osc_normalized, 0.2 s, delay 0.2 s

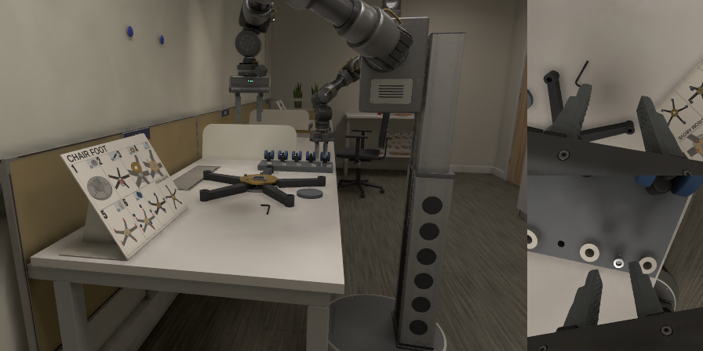R 297 -496 84, 1 0 -100, -86 -51 -1, 30. L 449 279 333, 0 0 -100, 89 46 0, 50. Base. Camera 142 1365 429, 23 -94 -24, -97 -23 0

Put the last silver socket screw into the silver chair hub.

[0.000, 0.000, 0.000, 0.000, 0.000, 0.000, 0.45, 0.000, 0.000, 0.000, 0.000, 0.000, 0.000, 0.09, 0.000, 0.000, 0.000]
